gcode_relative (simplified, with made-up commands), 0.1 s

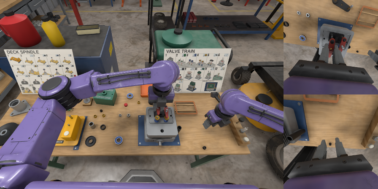R 379 -331 132, 0 0 -100, 27 -96 0, 31. L 413 -68 234, 0 0 -100, 2 -100 0, 18. Base. Camera 124 1 717, 60 1 -80, 1 -100 0

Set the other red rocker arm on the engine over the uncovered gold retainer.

T2 G91 G1 X0.0 Y0.0 Z0.0 A0.0 B0.0 C0.0 S0.2
